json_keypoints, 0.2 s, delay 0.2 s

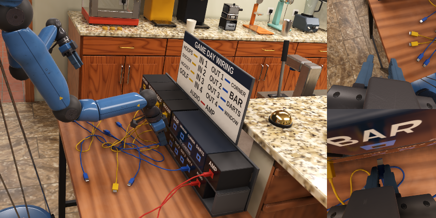R 647 -129 868, 41 0 -91, 0 -100 0, 14. L 383 439 992, 52 -29 -81, -46 -89 2, 34. Base. Camera 81 -1300 1662, 38 81 -44, 92 -36 14
{"right": {"points": [597.2, -129.2, 977.0, 646.9, -112.1, 867.8, 646.9, -146.2, 867.7]}, "left": {"points": [321.1, 473.9, 1088.4, 370.9, 415.5, 992.3, 395.4, 463.4, 991.0]}, "base": [0.0, 0.0, 0.000]}

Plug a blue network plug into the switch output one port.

{"right": {"points": [599.6, -129.3, 971.9, 652.0, -119.1, 863.9, 652.1, -139.1, 863.9]}, "left": {"points": [321.1, 473.9, 1088.4, 370.8, 415.5, 992.3, 395.3, 463.4, 991.0]}, "base": [0.2, 0.0, 0.000]}
